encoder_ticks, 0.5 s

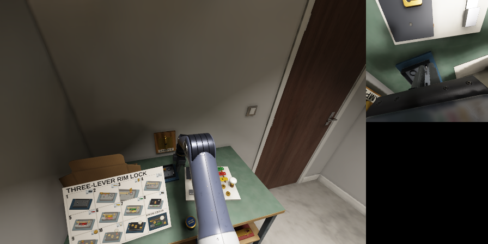R joints 8 62 54 13 66 -96, 652 -42 84, 1 20 -98, -99 14 2, 14. Torso joints 582. Base. Camera 29 125 776, 84 -27 -47, -31 -95 0
2144,2748,2666,2193,2797,957,14,582,0,0,2048

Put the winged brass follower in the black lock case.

2251,2654,2853,2119,2706,928,14,582,0,0,2048
